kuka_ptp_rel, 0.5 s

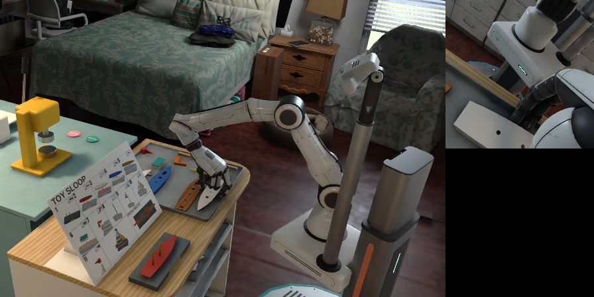R joints -32 30 84 -41 128 142, 461 244 26, 0 0 -100, -92 -40 0, 57, tips 22 27 177, 34 106 178, 9 105 177, -14 57 94, -30 55 85. Torso joints 405. Base. Camera -617 1375 1070, 59 -65 -48, -70 -71 9

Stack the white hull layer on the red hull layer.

GRIP(36.2)
SET_thumb({thumb_x 0.3, thumb_y 10.7, thumb_z -1.8})
SET_index({index_x -0.5, index_y -5.5, index_z -0.9})
SET_middle({middle_x -0.1, middle_y -7.7, middle_z -1.7})
SET_ring({ring_x 0.0, ring_y -0.1, ring_z -3.9})
SET_little({little_x 0.9, little_y 0.2, little_z -3.9})
